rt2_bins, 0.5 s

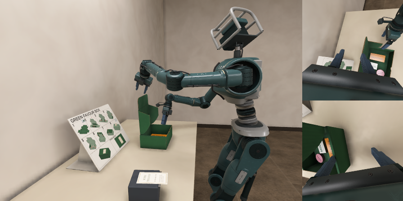R 502 -188 857, 19 34 -92, 5 -94 -34, 110. L 625 -33 1136, 37 -49 -79, -91 -2 -41, 50. Base. Camera 247 1185 1266, 24 -96 -16, -97 -24 -4

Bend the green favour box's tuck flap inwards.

0 128 128 128 128 128 128 0 120 124 98 128 120 123 180 128 128 128
